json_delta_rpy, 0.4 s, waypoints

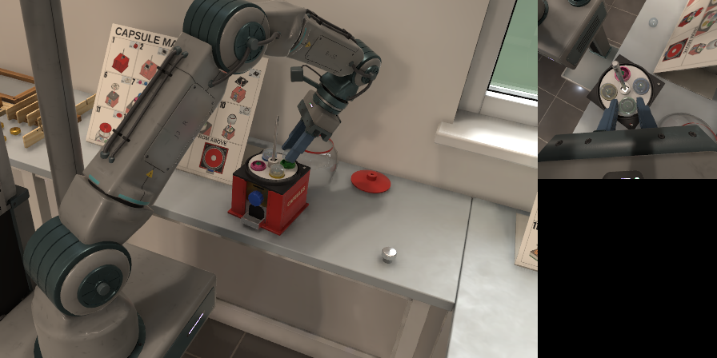R 198 487 149, -43 -26 -87, -51 86 0, 30. Base. Camera 479 -426 718, -28 78 -56, 92 38 7

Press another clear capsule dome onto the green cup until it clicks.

{"arm": {"position": {"x": -2.4, "y": -1.9, "z": -5.7}, "rotation": {"roll": 0.1, "pitch": 0.0, "yaw": -0.6}, "grip": 0.00}}
